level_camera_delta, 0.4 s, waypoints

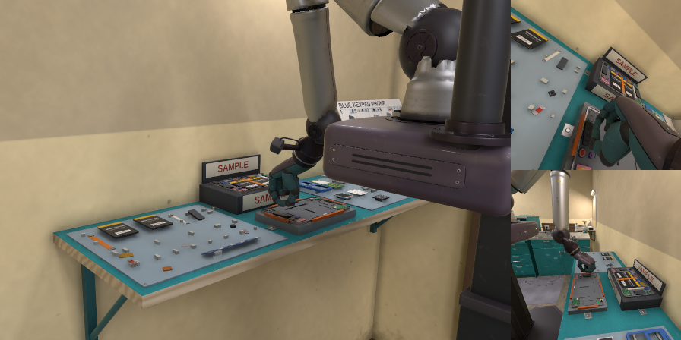R 72 317 1048, 0 100 0, -56 0 83, 0, tips 17 40 106, 19 50 108, 6 44 65, -10 43 58, -22 41 52. Base. Camera 355, 1 21 98, 100 -3 0

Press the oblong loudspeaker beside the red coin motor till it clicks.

R500508497500500500501t501502499i501499499m500500501r500499501l500500501 B500500500
